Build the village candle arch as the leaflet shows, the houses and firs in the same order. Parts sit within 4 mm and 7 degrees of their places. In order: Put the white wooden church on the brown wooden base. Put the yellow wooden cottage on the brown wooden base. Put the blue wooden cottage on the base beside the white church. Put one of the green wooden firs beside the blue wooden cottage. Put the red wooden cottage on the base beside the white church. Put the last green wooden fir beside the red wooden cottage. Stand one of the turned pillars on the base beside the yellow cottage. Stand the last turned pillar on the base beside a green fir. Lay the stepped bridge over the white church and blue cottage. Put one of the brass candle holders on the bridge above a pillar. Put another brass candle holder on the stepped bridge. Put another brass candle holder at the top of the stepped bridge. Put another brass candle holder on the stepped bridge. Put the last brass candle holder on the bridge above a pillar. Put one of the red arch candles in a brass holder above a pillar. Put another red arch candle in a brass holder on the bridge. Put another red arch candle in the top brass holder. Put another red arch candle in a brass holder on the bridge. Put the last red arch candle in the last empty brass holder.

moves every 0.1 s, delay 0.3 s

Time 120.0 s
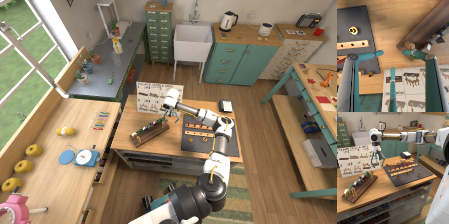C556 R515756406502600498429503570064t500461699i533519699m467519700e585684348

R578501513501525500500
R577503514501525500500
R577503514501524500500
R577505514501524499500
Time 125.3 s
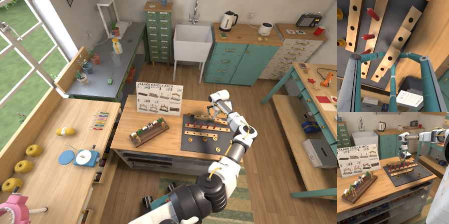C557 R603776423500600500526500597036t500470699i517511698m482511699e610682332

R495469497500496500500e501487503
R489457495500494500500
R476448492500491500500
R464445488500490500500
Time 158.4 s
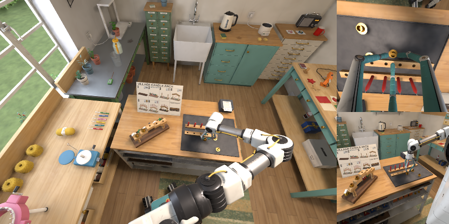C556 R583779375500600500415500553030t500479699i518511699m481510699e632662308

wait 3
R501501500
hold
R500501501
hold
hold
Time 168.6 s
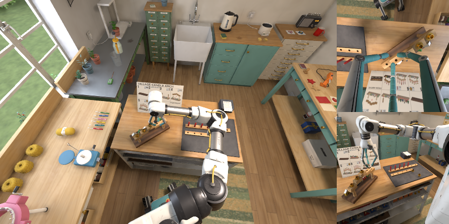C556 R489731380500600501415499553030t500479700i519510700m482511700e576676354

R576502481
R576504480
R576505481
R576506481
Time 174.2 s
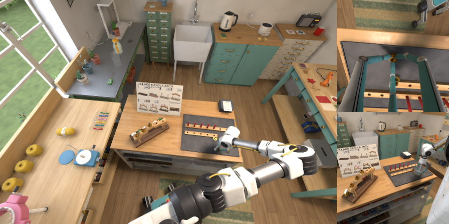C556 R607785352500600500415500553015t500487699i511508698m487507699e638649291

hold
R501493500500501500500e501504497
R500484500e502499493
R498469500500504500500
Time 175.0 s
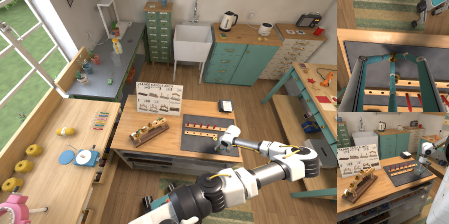C556 R606781352500600500416500554014t500486699i512507699m488506700e639648289

R455445514499512500500
R447452517499512500500e496518524
R441459519500512500500
R437465520500512500500
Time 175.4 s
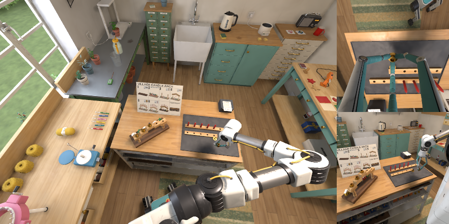C556 R600763355500600500422500563014t500486699i512507699m488506700e640644284

R434471521500512500500
R432476522500512500500
R431480522500512500500
R430484523500512501500
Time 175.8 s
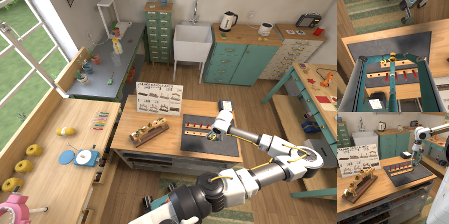C556 R582748361500600500431500572014t500486699i512507699m488506700e639649291

R429487523500511501500
R429490523500511501500
R428492523500512500500e450527565
R428493523500512500500e443526563
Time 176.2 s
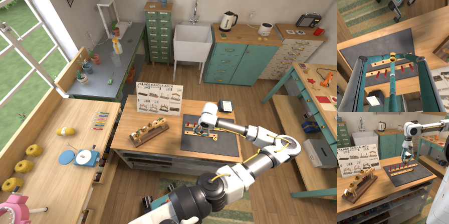C556 R561741368501600500441501581014t500486699i512507699m488506700e632658308

R428495523501512500500e438522560
R428496523501512500500
R429498523501512501500
R429499523501512501500
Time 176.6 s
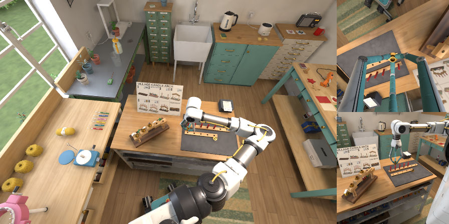C556 R538738375500600499452501588014t500486699i512507699m488506700e619667327

R429501523500512501500
R429503523500511500500
R430505523501511500500
R435508521501511500500
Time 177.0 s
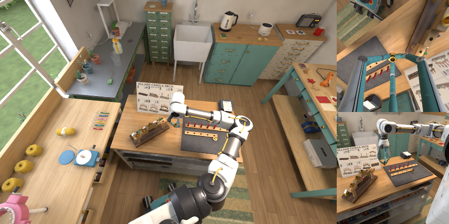C556 R515737382500600500464500593014t500486699i512507699m488506700e600673342

R444512518501510501500e436506519
R460515513501507501500
R476517508501505501500
R490513503
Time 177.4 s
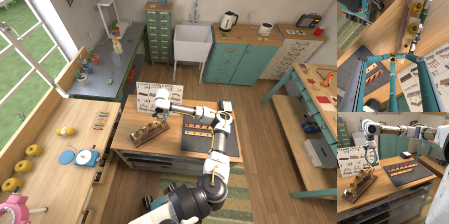C557 R493738390501600499476501597014t500486699i512507699m488506700e578677352

hold
hold
hold
R501501499
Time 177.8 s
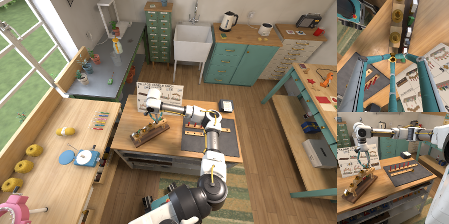C557 R482743393500600499482501598014t500486699i512507699m488506700e568679355

hold
R501502499
R501504498499500499500
R501506498499500498500
R501506498
R501507498
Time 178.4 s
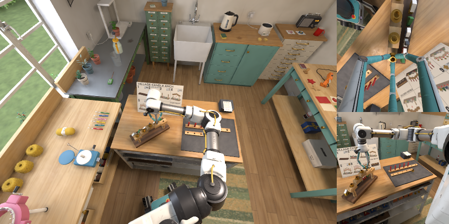C556 R482744393500600500483500599014t500486699i512507699m488506700e568679355

R502507499
R502508499
R502508499
R502508499
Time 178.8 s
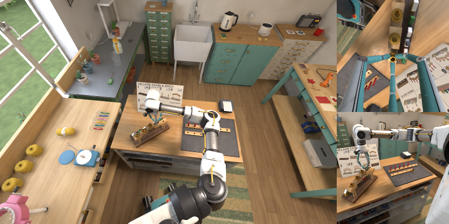C557 R482745393502600499483501598014t500486699i512507699m488506700e567680355

R502508499
R502508499
hold
R501504499
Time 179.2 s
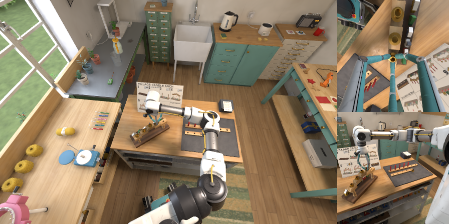C557 R482747393502600499483502598014t500486699i512507699m488506700e567681354

hold
hold
hold
Rt500501500i499500500m501500500
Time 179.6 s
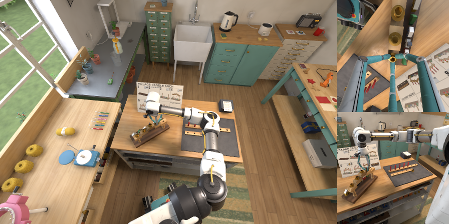C556 R482750393502600499483501598014t500486699i512507699m488506700e567682354

Rt500501500i499500500
Rt500499500i501500500m499500500
R502500500t500499500i501500500m499500500
R502494500t500498500i502501500m499500500
R503487499t500498500i502501500m498501500
R511478498t500495500i504503500m496503500
R523474496t500495500i504503500m495503500
R541477494
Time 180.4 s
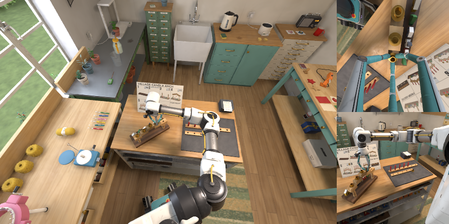C556 R482749393502600499483502598018t500484700i514507700m486507700e567682354

R557483491
R567490490e553490484
R573495489e556489480
R574498489
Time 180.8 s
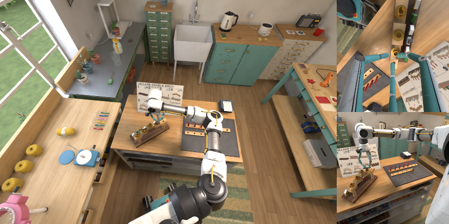C556 R487742392502600499483501598029t500479700i518511700m482510700e572679354

R574500489
R573501488
R573502489
R573504489500500501500
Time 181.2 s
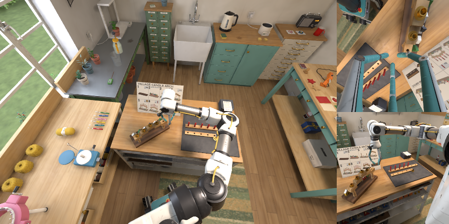C556 R505739390501600500483501599030t500479700i518511700m481510700e591675347

R573505489
R574507489
R573508489
R573511489
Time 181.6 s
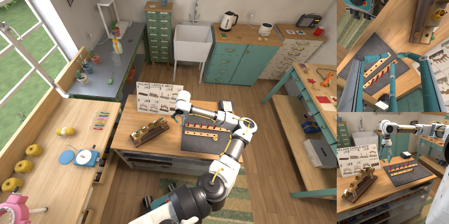C556 R530739386501600499483501598030t500479700i518511700m481510700e609671336

R572512489
R572515489
R572518489
R571522489
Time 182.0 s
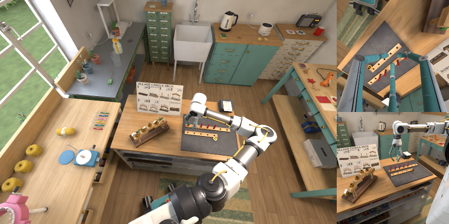C556 R553741383500600499483501598030t500479700i518511700m481510700e624666321

R569526490
R566532490
R563538491
R557546491
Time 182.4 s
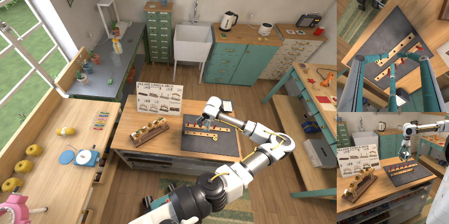C556 R572746381500600499483501599030t500479700i518511700m481510700e632659308

R550551492501500500500
R538554494
R527553495
R516546497
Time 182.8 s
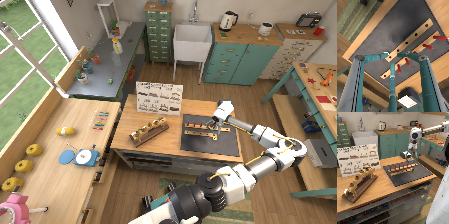C556 R595757378500600499483501599030t500479700i518511700m481510700e636654300

R508536498
R503523499
hold
hold
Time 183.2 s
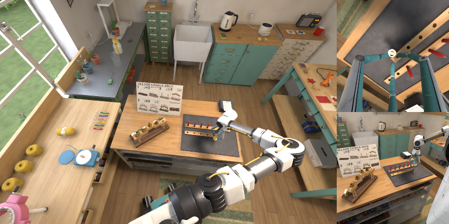C556 R605774376500600499483501598030t500479700i518511700m481510700e635655301

hold
hold
hold
hold
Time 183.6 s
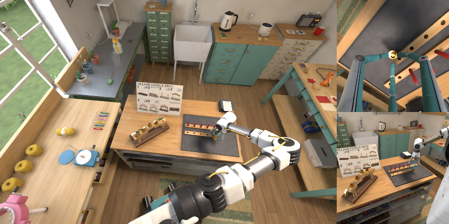C556 R605779376500600500483500599030t500479700i518511700m481510700e635657303

R501506499500500501500
R502512498
R502516498
R501517499
R501512499
hold
